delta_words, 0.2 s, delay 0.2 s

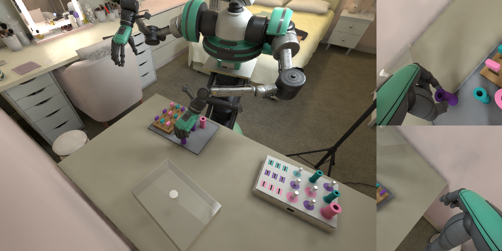R -291 413 838, 0 100 0, -42 0 -91, 96, tips 15 -12 123, 21 106 124, 4 106 125, -13 107 122, -28 104 102. L -33 641 547, 2 100 1, 77 -2 64, 10, tips 15 -30 124, 15 -66 125, 6 -44 70, -10 -40 62, -21 -40 55. Base. Camera 719, -1 73 69, 100 2 0

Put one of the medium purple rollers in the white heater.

R right 0 L right 61 up 28 near 42 ccw 7 close 10t501487496i502512496m500500495r500499496l500500497 B500500500
